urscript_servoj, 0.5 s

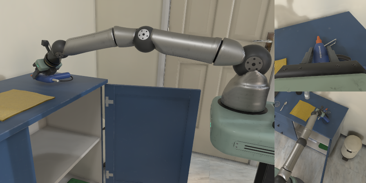R joints 2 77 27 31 -63 32 -133, 940 24 842, 76 -16 -64, -21 -98 -1, 43. Torso joints 441. Base. Camera 192 777 1099, 29 -90 -32, -95 -32 4
servoj([0.0356, 1.3482, 0.4710, 0.5359, -1.0979, 0.5649, -2.3147])
rq_move(155)
set_torso([0.441])
set_base([0.000, 0.000, 0.0000])

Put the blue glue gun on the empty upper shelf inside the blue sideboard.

servoj([0.0690, 1.1613, 0.4157, 0.7961, -1.1237, 0.5338, -2.1876])
rq_move(171)
